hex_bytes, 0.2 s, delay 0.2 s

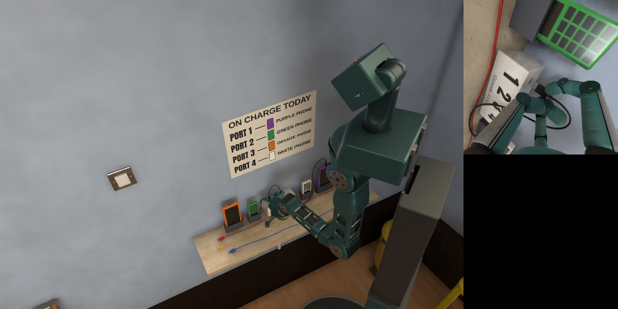R 31 1201 1051, -36 42 84, -15 -91 39, 26, tips 0 29 105, 14 8 137, -16 9 137. Base. Camera 1285, -8 65 76, 99 12 0

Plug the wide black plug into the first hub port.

8017F8803800800800EC5800800800800800800800800800800800800
